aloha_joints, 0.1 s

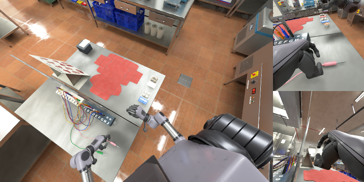R joints -33 -3 106 137 -45 -118, 333 -34 175, 73 63 -28, 44 -10 89, 8, tips 15 30 108, 22 63 109, 5 43 74, -11 40 66, -27 38 60. L joints -24 20 114 57 -77 -37, 238 220 36, -35 -24 -90, -66 75 6, 8, tips 16 -30 108, 22 -63 110, 5 -44 74, -11 -40 66, -27 -38 60. Torso joints 577. Base. Head -34 69. Camera 206 -31 861, 30 -20 -93, -57 -82 0
[-0.420, 0.346, 1.991, 1.003, -1.348, -0.637, 0.09, 0.016, -0.030, 0.108, 0.022, -0.063, 0.110, 0.005, -0.044, 0.074, -0.011, -0.040, 0.066, -0.027, -0.038, 0.060, -0.573, -0.060, 1.842, 2.396, -0.787, -2.068, 0.08, 0.015, 0.030, 0.108, 0.022, 0.063, 0.109, 0.005, 0.043, 0.074, -0.011, 0.040, 0.066, -0.027, 0.038, 0.060, 0.577, 0.000, 0.000, 0.000, -0.601, 1.201]

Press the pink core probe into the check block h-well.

[-0.416, 0.339, 1.970, 1.000, -1.343, -0.654, 0.09, 0.015, -0.030, 0.108, 0.022, -0.063, 0.110, 0.005, -0.044, 0.074, -0.012, -0.041, 0.065, -0.027, -0.038, 0.060, -0.573, -0.061, 1.842, 2.395, -0.787, -2.068, 0.09, 0.015, 0.030, 0.108, 0.022, 0.063, 0.109, 0.005, 0.043, 0.074, -0.012, 0.041, 0.066, -0.027, 0.038, 0.059, 0.577, 0.000, 0.000, 0.000, -0.600, 1.201]
